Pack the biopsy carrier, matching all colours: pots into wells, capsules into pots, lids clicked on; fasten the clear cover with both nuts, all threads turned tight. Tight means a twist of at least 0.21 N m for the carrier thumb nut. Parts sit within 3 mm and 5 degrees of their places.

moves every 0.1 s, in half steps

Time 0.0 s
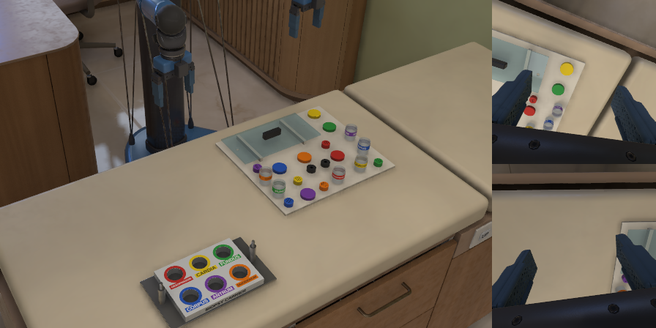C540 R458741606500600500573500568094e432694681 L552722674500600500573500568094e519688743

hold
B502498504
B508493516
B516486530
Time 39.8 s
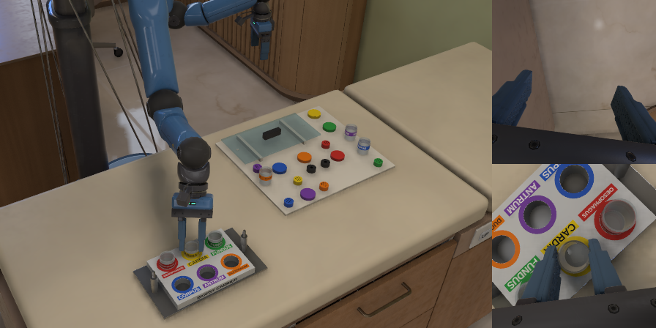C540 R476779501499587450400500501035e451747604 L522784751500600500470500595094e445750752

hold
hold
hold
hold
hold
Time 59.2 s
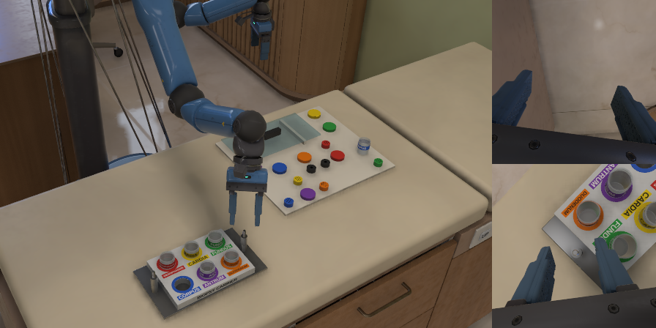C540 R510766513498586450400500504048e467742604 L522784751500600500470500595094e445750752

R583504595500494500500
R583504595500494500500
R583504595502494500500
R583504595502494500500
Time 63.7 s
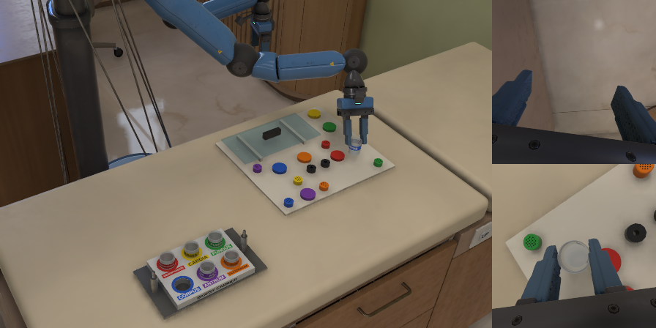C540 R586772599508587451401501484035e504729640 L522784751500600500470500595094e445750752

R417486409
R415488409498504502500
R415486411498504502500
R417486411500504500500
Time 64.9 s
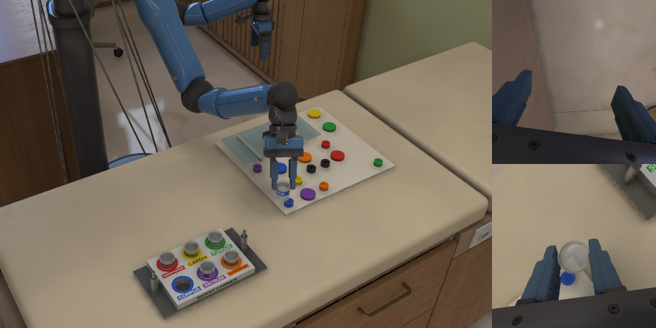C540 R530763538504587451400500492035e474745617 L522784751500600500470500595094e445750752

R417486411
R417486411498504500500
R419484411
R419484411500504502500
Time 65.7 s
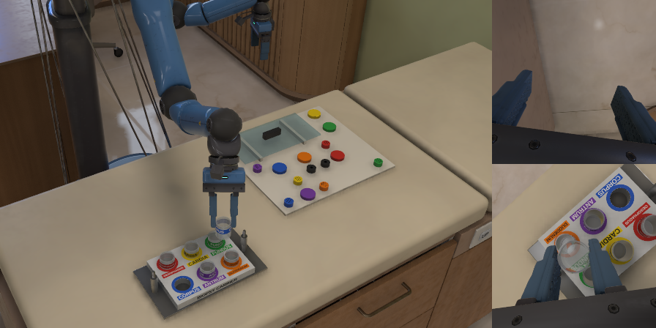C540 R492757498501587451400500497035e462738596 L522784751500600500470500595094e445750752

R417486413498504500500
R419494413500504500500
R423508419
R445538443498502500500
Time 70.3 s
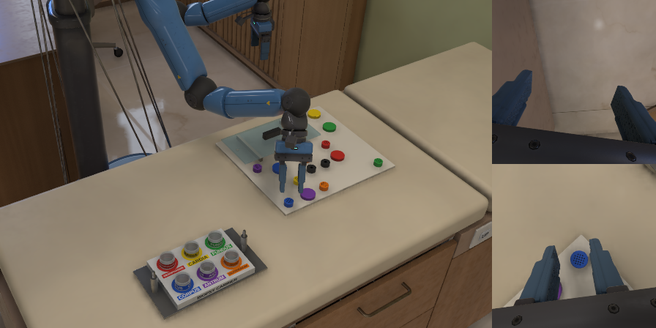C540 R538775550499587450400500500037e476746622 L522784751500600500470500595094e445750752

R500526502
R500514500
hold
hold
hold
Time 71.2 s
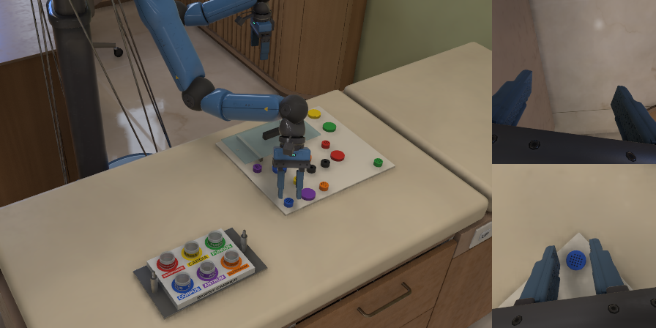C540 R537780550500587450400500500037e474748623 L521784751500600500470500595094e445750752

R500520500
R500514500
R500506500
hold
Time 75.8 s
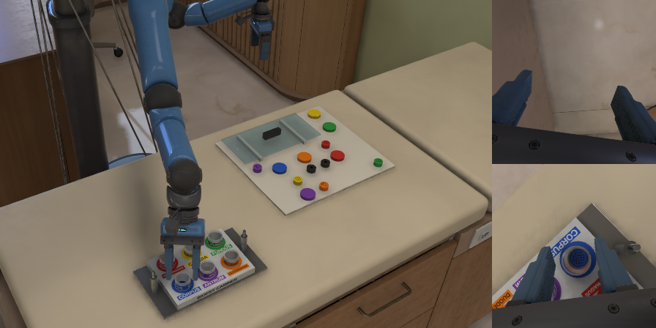C540 R473775475500587450400500500048e453728582 L522784751500600500470500595094e445750752

R502476504500500500489
R508454512
R530454540
R553466569500498500500
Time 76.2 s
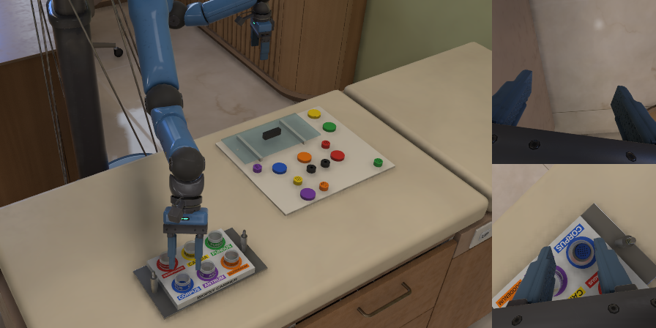C540 R476767480500587450400500500040e454730585 L521784751500600500470500595094e445750752

R569484589
R575498599500498500500
R577504601500496500500
R577506601
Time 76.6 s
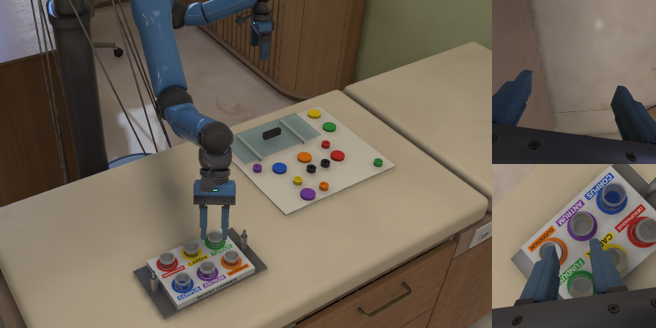C540 R492765500501586449400500498037e459741599 L522784751500600500470500595094e445750752

R577506601502498500500
R577504601502498500500
R577504601502498500500
R577506601500498500500
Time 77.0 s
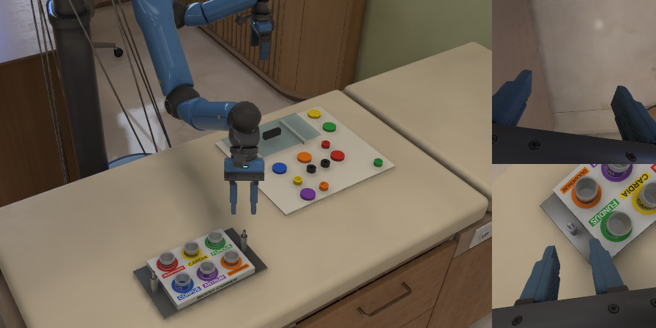C540 R509766523502587450400500496037e464747611 L522784751500600500470500595094e445750752

R575504601500496500500
R575504601
R575504599502498500500
R577504599
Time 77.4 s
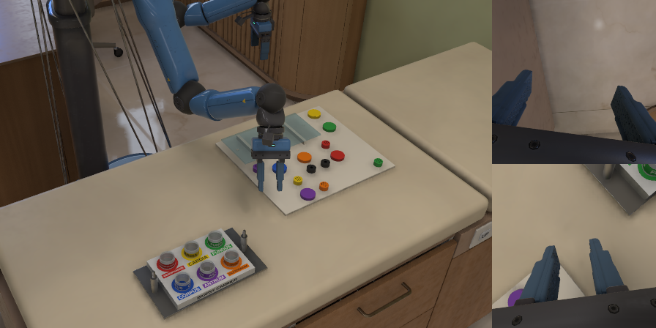C540 R526767546503586450400500494037e469750622 L521784751500600500470500595094e445750752

R577504599500496500500
R573506597
R563518585
R551532565502498498500
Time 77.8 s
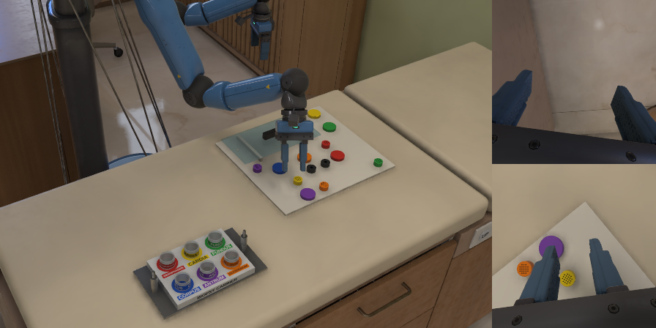C540 R542769567503586450400500493037e474749630 L522784751500600500470500595094e445750752

R530538540
R512538516
R502528504
R500514502
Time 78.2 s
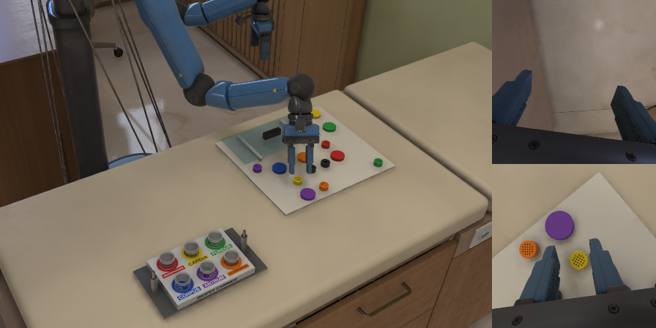C540 R546777572504587450400500492037e474750632 L522784751500600500470500595094e445750752

hold
R500500500
hold
R498500498
hold
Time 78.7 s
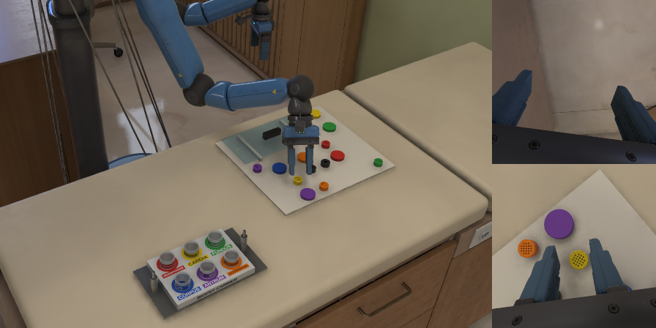C540 R546778572505587450400500492037e474750632 L522784751500600500470500595094e445750752

hold
R498516502
R496530502
R496526500
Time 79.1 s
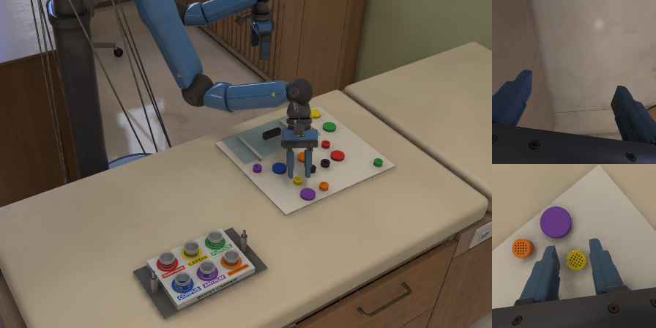C540 R546781572504587450400500492037e472751633 L522784751500600500470500595094e445750752

R500516500
hold
hold
R500498500500500500486
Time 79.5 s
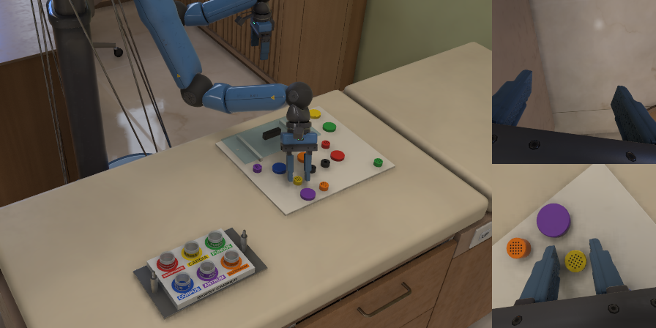C540 R546783572504587450400500492037e472751633 L522784751500600500470500595094e445750752

hold
R498500500
hold
hold
R500500500
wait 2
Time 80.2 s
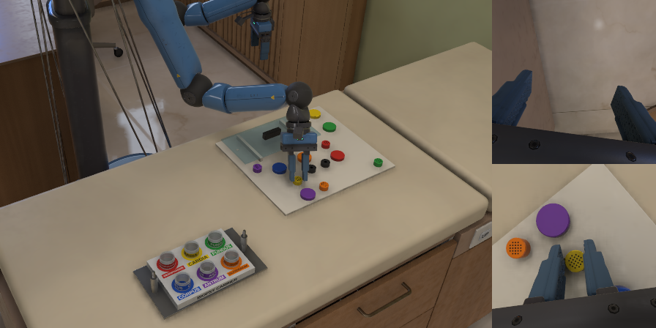C540 R545783572504587450400500492025e472751633 L521784751500600500470500595094e445750752

R488488486
R472476470
R449474449500502500500
R431478429
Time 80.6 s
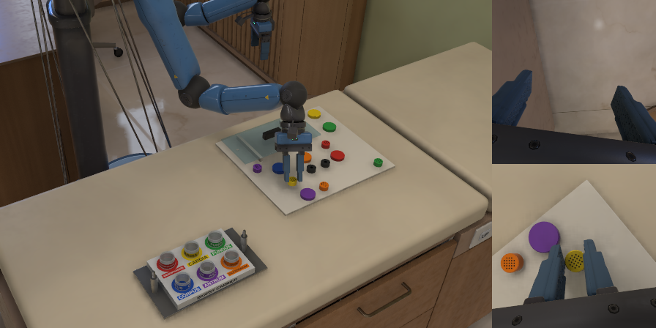C540 R539779566504587450400500492025e469752631 L522784751500600500470500595094e445750752

R421480417500502500500
R415482411500504500500
R415482411
R415482411498504502500
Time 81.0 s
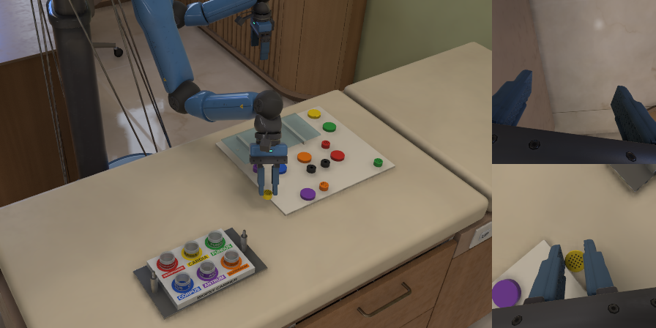C540 R521775547503587451400501494025e463753625 L521784751500600500470500595094e445750752

R415480411498504502500
R415482413500504500500
R415482413
R415480411498504500500
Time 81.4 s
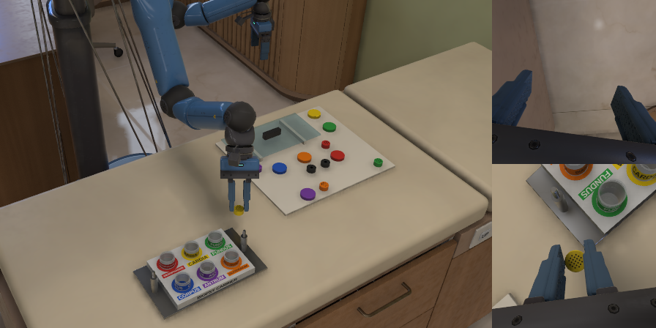C540 R502771527502587450400500497025e459751616 L522784751500600500470500595094e445750752

R415480411
R419482415500504500500
R425486423
R435492433
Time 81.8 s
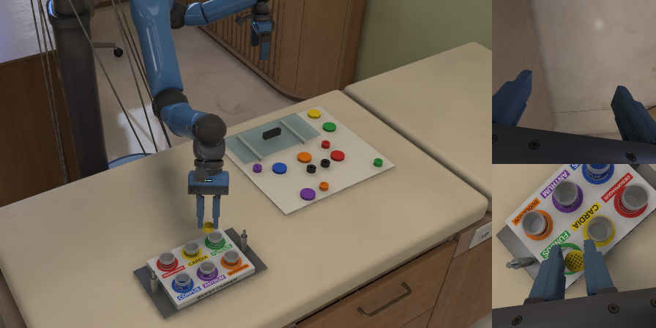C540 R484768508501587450400500499025e454747605 L521784751500600500470500595094e445750752

R454502452500502500500
R472512470
R486514486
R496510496
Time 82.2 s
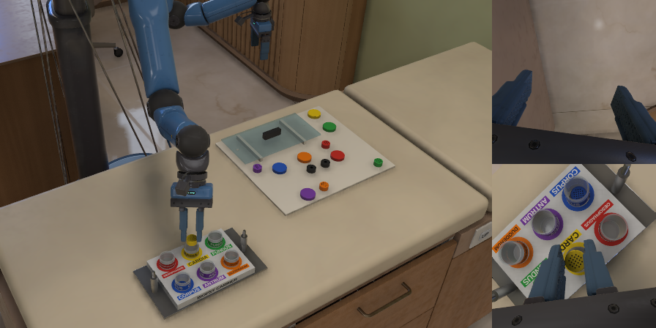C540 R476770500500587451400501500025e452744601 L521784751500600500470500595094e445750752

hold
hold
hold
R500506502
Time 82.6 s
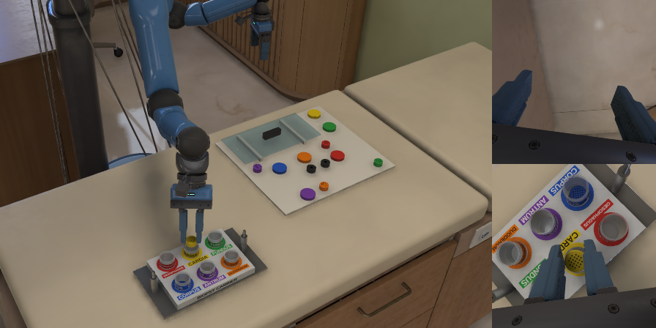C540 R476770500500587450400500500025e452745601 L521784751500600500470500595094e445750752

R500512502
R500518502
R500518500500500500523
R500512500
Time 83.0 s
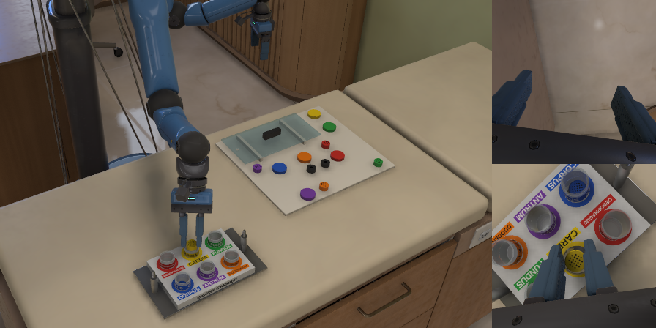C540 R476774500500587450400500500026e452745602 L522784751500600500470500595094e445750752

hold
hold
hold
hold
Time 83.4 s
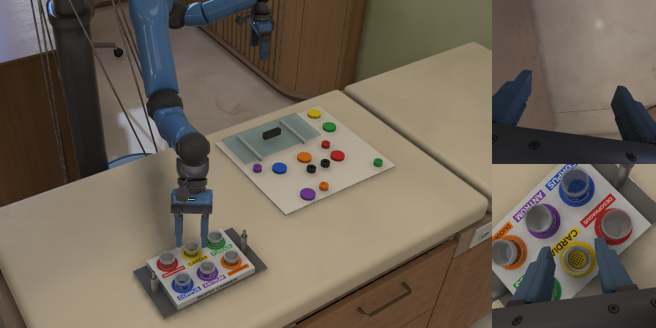C540 R476774500500587450400500500048e452745602 L522784751500600500470500595094e445750752

hold
hold
R508480506500500500489
R520462516
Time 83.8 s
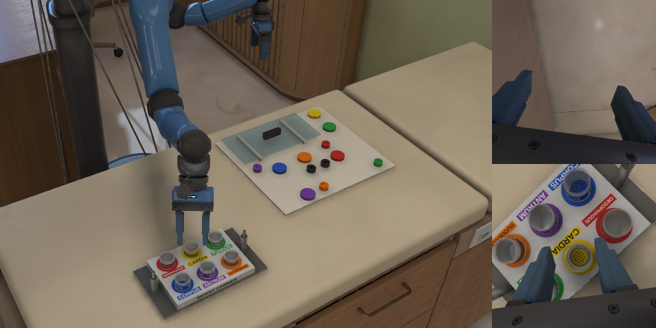C540 R478772501500587450400500500048e452745602 L521784751500600500470500595094e445750752

R546468536
R573486557
R589500569
R595506571
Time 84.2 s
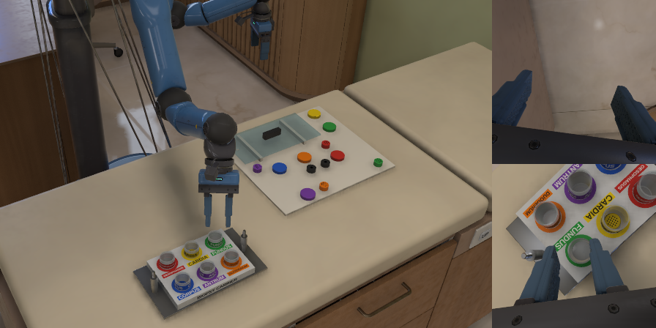C540 R494769514500587450400500500037e457747607 L522784751500600500470500595094e445750752

R595508573
R593508573500500500500
R595506573
R595508573
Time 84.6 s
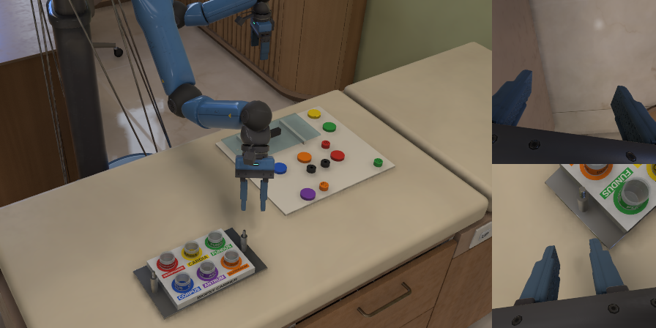C540 R516771530500587450400500500037e465748615 L521784751500600500470500595094e445750752

R595508573
R595506573
R595506573
R595508573
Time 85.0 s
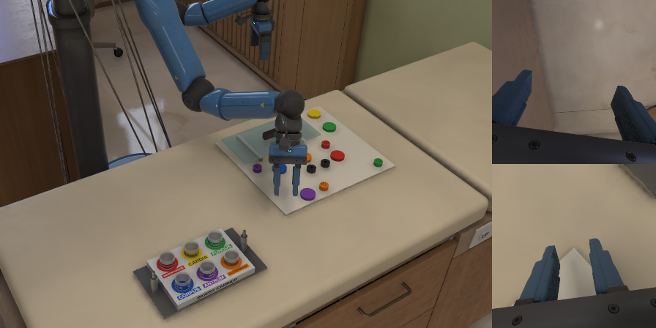C540 R534772545500586450400500500037e474747620 L522784751500600500470500595094e445750752

R595508573
R591508571
R583508565
R573508555
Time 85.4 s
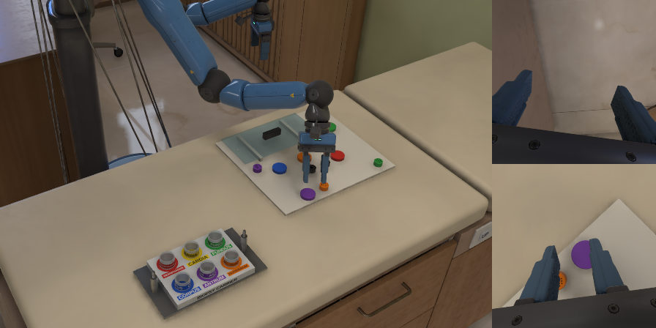C540 R557775562500586450400500500037e485742625 L522784751500600500470500595094e445750752

R552510541
R532514526
R516512512
R504508504
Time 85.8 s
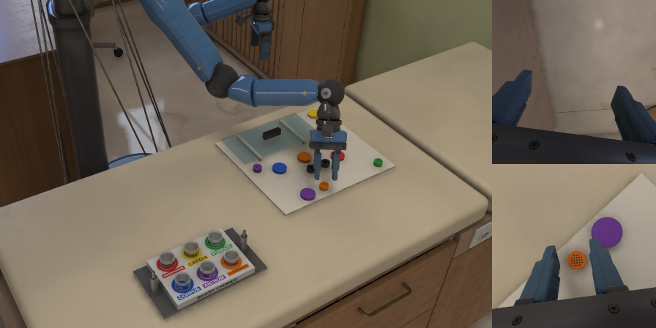C540 R563777567500587450400500500037e490739627 L522784751500600500470500595094e445750752

hold
R500502500
hold
hold
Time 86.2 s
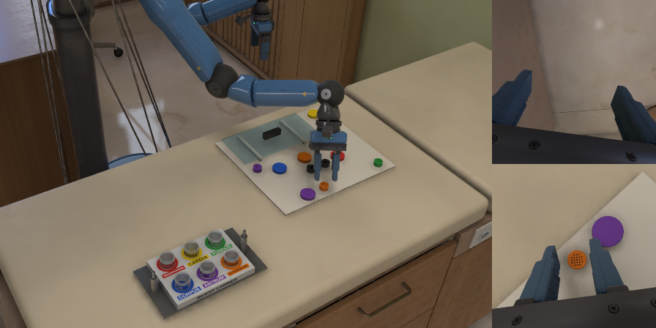C540 R563778567500587450400500500037e490739627 L522784751500600500470500595094e445750752

R498514500
R498528500
R500526500
R500516500
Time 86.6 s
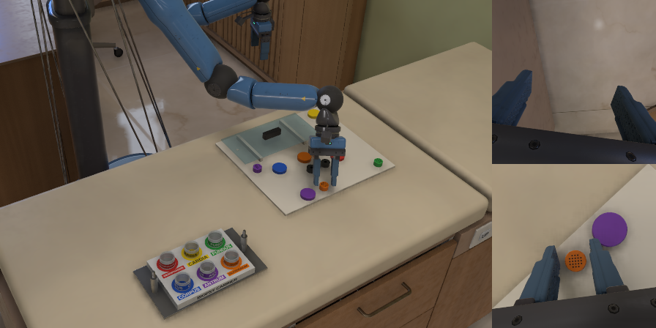C540 R563783567500587450400500500037e490739627 L522784751500600500470500595094e445750752

R500508500
hold
hold
R498498500500500500486
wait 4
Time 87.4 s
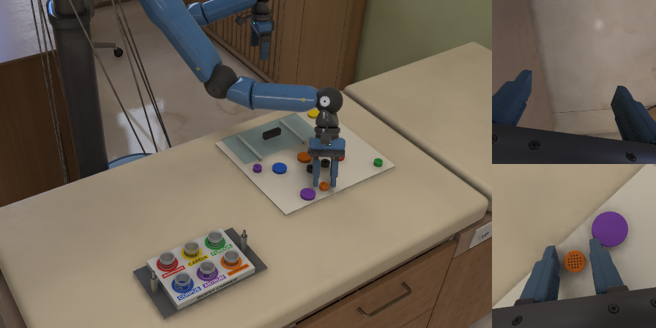C540 R563783567500587450400500500037e489739627 L522784751500600500470500595094e445750752

hold
hold
hold
hold
hold
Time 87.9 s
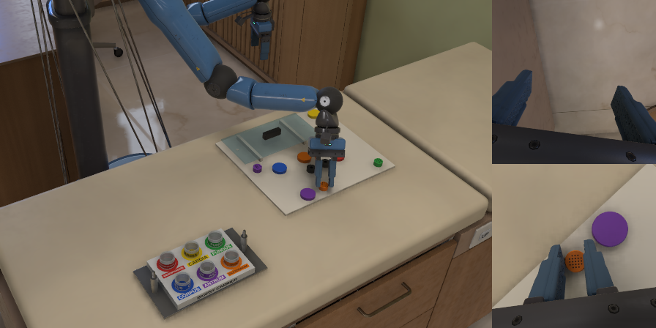C540 R563783567500587450400500500025e489739627 L522784751500600500470500595094e445750752

R494482492
R484464482
R464462458
R443470435
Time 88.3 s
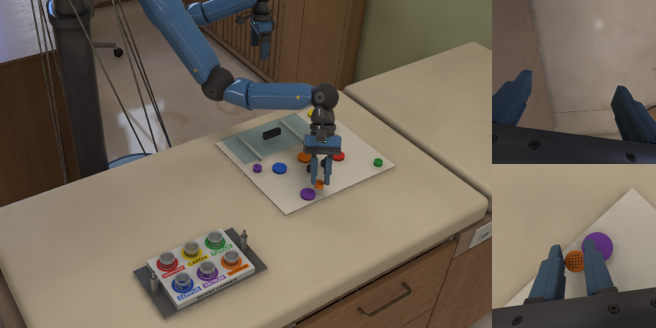C540 R557777560500587450400500500025e487740625 L522784751500600500470500595094e445750752

R433474421
R429478417
R429480417
R429480417
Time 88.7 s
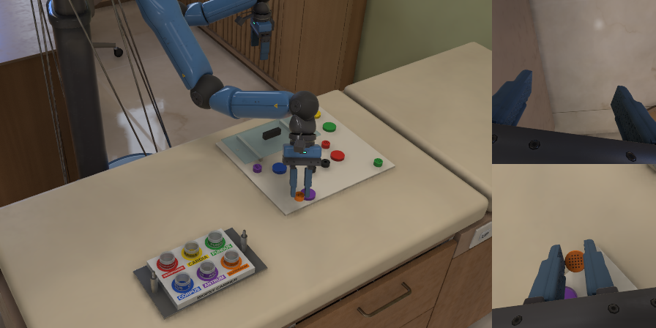C540 R541772542500587450400500500025e480742618 L522784751500600500470500595094e445750752

R427478417
R427478417
R427478417
R429478417
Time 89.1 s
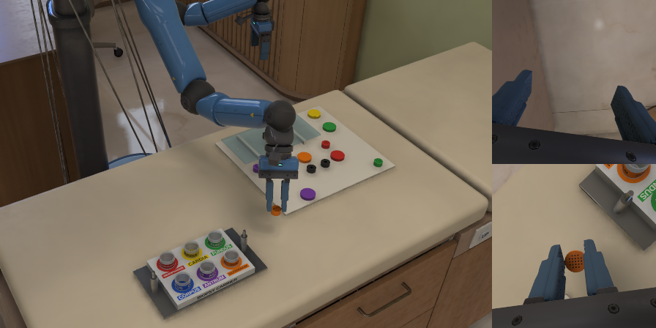C540 R525767523500587450400500500025e474741609 L522784751500600500470500595094e445750752

R429478417
R429480417
R429478417
R429482419
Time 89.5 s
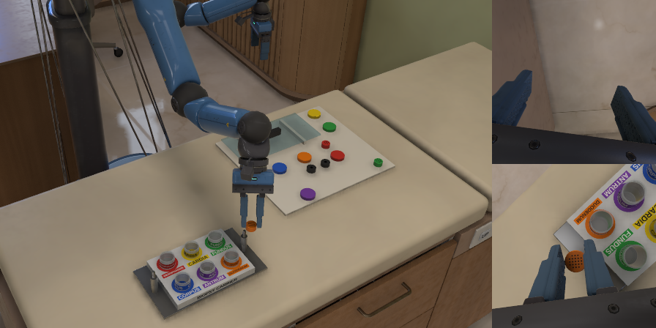C540 R509763504500587450400500500025e469737599 L522784751500600500470500595094e445750752

R437502431
R451522445
R474532468
R490532488
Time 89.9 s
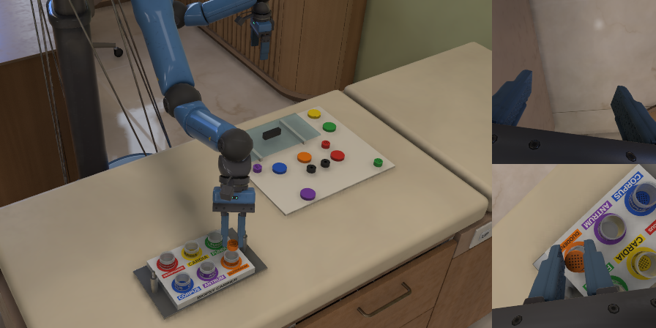C540 R500768494500587450400500500025e465734593 L521784751500600500470500595094e445750752

R498524498
R500512500
hold
hold
hold
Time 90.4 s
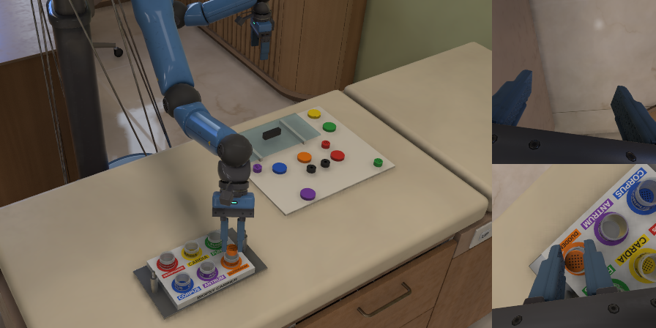C540 R500770494500587450400500500025e465735593 L521784751500600500470500595094e445750752

R498506502
R498514502
R498518500
R500518500500500500523
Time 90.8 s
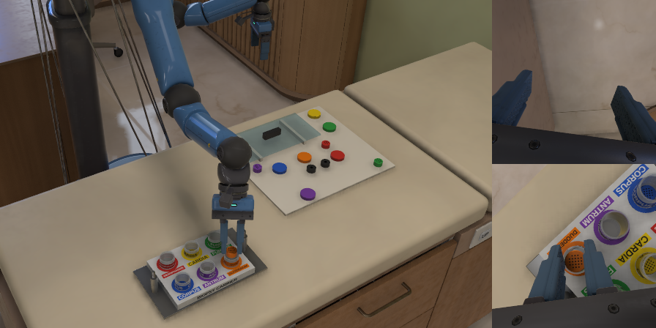C540 R500773494500587450400500500025e464735593 L522784751500600500470500595094e445750752

R500512500
hold
hold
hold
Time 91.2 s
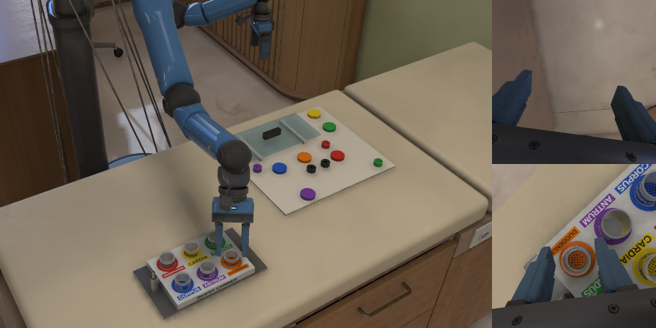C540 R500775494500587450400500500048e464735594 L522784751500600500470500595094e445750752

hold
hold
hold
R500476504500500500489
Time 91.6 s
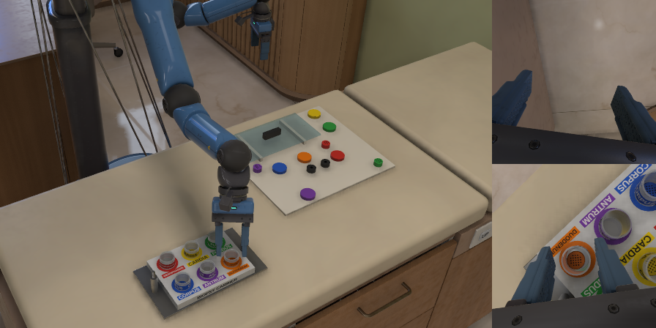C540 R500774494500587450400500500048e464735594 L522784751500600500470500595094e445750752

R502454512
R508454544500496500500
R515468582500492500500
R519490604500492500500
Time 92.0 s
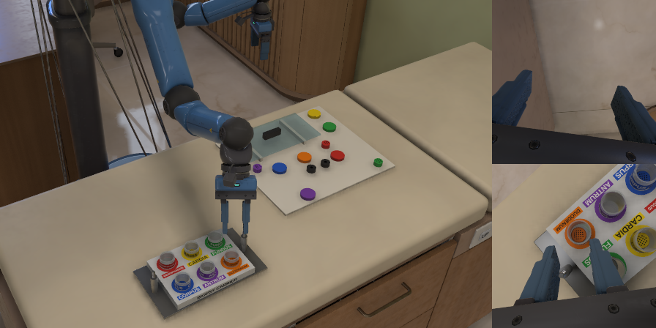C540 R502765507502586450400501496037e464740599 L521784751500600500470500595094e445750752

R521506614500492500500
R523514618500490502500
R523516620500490502500
R523516620502490500500
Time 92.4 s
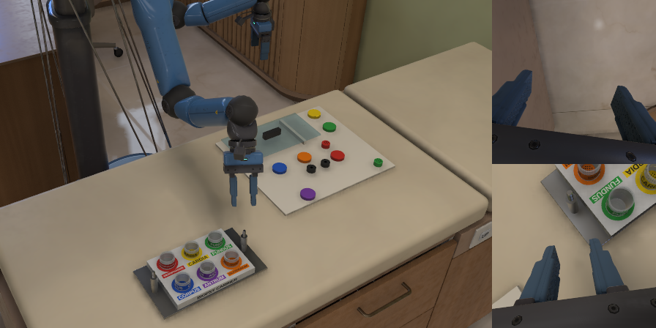C540 R508768533505586450401500489037e460751617 L522784751500600500470500595094e445750752

R521516618502490500500
R521516618502490500500
R523516620502490500500
R523514620500490500500
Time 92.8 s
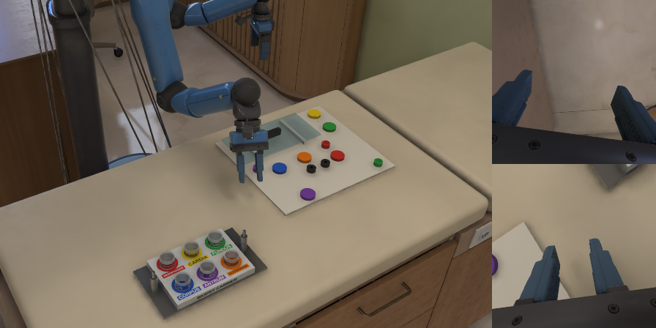C540 R512771559509586451402500482037e454757633 L522784751500600500470500595094e445750752

R521516616500490500500
R519516604500490500500
R517516590502492500500
R513516566
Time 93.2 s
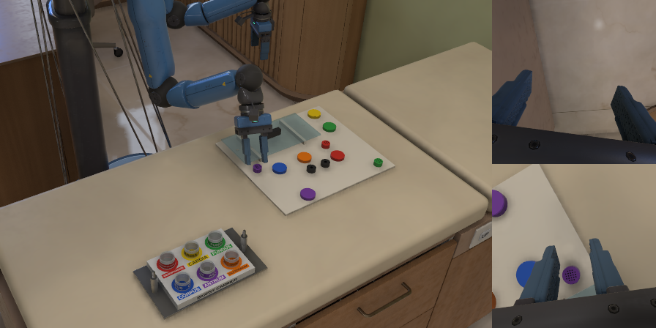C540 R516775581512586451403500476037e447759643 L521784751500600500470500595094e445750752

R508518542502496500500
R504516522
R502510508
hold
